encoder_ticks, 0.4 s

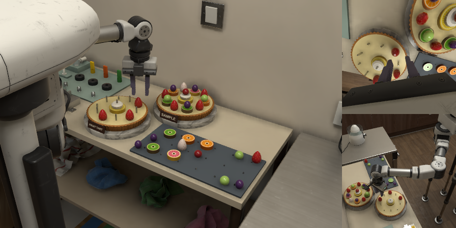R joints -58 95 91 83 85 90 125, 801 162 113, 0 0 -100, 49 -87 0, 34. Torso joints 676. Base. Camera -147 -550 729, 73 45 -51, 54 -84 3
1391,3125,3081,2996,3018,3069,3470,34,676,0,0,2048

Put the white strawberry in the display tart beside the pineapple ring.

1412,3139,3072,3132,3004,3066,3312,34,676,0,0,2048
